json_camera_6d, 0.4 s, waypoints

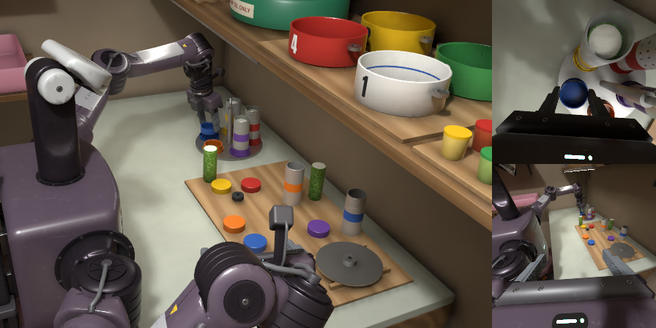R 3 124 788, -22 -15 96, 97 -7 22, 110. L -114 -125 1762, 13 75 64, 72 38 -59, 54. Base. Camera 827, 5 -87 -50
{"right": {"position": [0.003, 0.124, 0.788], "rotation": [-0.033, -0.986, -0.162, 0.974, -0.068, 0.216], "gripper": 0.110}, "left": {"position": [-0.114, -0.125, 1.762], "rotation": [0.686, -0.536, 0.492, 0.717, 0.379, -0.585], "gripper": 0.054}, "base": [0.000, 0.000, 0.000]}

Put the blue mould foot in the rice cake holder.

{"right": {"position": [0.003, 0.125, 0.788], "rotation": [-0.033, -0.986, -0.163, 0.974, -0.069, 0.216], "gripper": 0.110}, "left": {"position": [-0.114, -0.121, 1.764], "rotation": [0.686, -0.536, 0.491, 0.716, 0.379, -0.587], "gripper": 0.044}, "base": [0.000, 0.000, 0.000]}
